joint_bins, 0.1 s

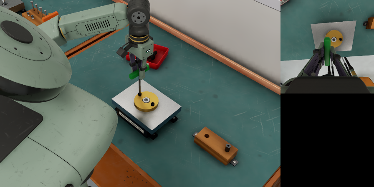R joints -63 107 63 116 62 105 139, 603 5 197, -1 -1 -100, -33 -95 1, 14. Torso joints 575. Base. Camera -151 -450 1006, 60 36 -72, 51 -86 -1

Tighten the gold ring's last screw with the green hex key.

126 135 132 127 124 123 97 0 128 128 128 128
